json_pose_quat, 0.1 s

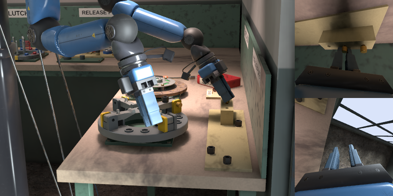R 336 -521 158, 27 -32 -91, 22 -90 39, 30. L 628 -107 82, 47 -34 -82, 58 81 0, 14. Base. Camera 228 -1557 511, 9 96 -28, 99 -10 -2
{"right": {"position": [0.336, -0.521, 0.158], "rotation": [0.183, 0.967, 0.133, 0.115], "gripper": 0.030}, "left": {"position": [0.628, -0.107, 0.082], "rotation": [0.286, 0.292, 0.908, -0.093], "gripper": 0.014}, "base": [0.000, 0.000, 0.000]}

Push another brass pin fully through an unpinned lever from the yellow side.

{"left": {"position": [0.628, -0.107, 0.085], "gripper": 0.000}, "base": [0.000, 0.000, 0.001]}
